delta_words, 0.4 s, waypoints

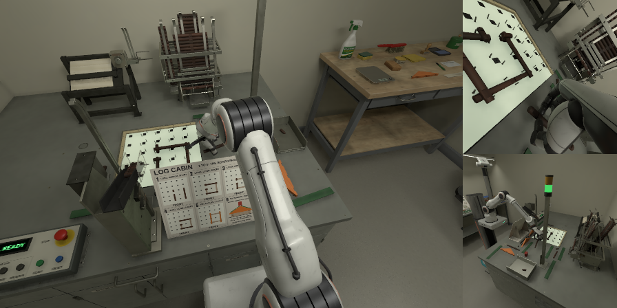R -99 803 774, 25 97 6, -46 6 89, 2, tips 25 49 154, 26 82 156, 9 64 89, -14 60 80, -31 60 73. Base. Head -12 47. Camera 1641, 0 73 68, 100 0 0

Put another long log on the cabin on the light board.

R left 47 up 9 near 20 tipnear 4 ccw 25 tipright 4 close 2t501506498i501494497m500500500r500500500l501499501 B500500500 E501500
